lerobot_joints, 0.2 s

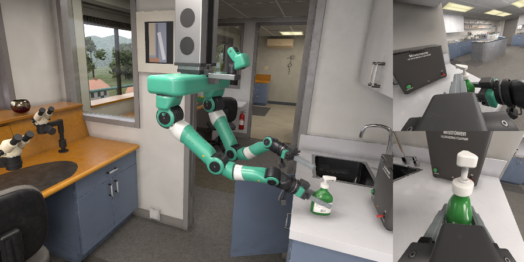R joints -10 46 50 28 -34 -31, 669 -17 992, 82 41 -40, 45 -89 1, 49. L joints -10 28 98 21 -46 -17, 592 29 1112, 89 -43 -14, -43 -90 0, 0. Torso joints 613. Base. Camera 737 -1117 1559, -52 81 -28, 84 55 3
{"right_j1.pos": -10.0, "right_j2.pos": 45.7, "right_j3.pos": 49.9, "right_j4.pos": 28.3, "right_j5.pos": -33.7, "right_j6.pos": -31.4, "right_grip.pos": 61, "left_j1.pos": -10.2, "left_j2.pos": 27.8, "left_j3.pos": 98.1, "left_j4.pos": 21.0, "left_j5.pos": -46.5, "left_j6.pos": -17.1, "left_grip.pos": 0, "t1.pos": 612.6, "forward.pos": 0.0, "left.pos": 0.0, "turn_left.pos": 0.0}

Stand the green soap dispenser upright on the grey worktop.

{"right_j1.pos": -9.9, "right_j2.pos": 45.9, "right_j3.pos": 49.1, "right_j4.pos": 28.9, "right_j5.pos": -33.3, "right_j6.pos": -32.0, "right_grip.pos": 80, "left_j1.pos": -11.1, "left_j2.pos": 30.7, "left_j3.pos": 94.7, "left_j4.pos": 24.1, "left_j5.pos": -45.0, "left_j6.pos": -19.6, "left_grip.pos": 0, "t1.pos": 612.7, "forward.pos": 0.1, "left.pos": 0.0, "turn_left.pos": 0.0}
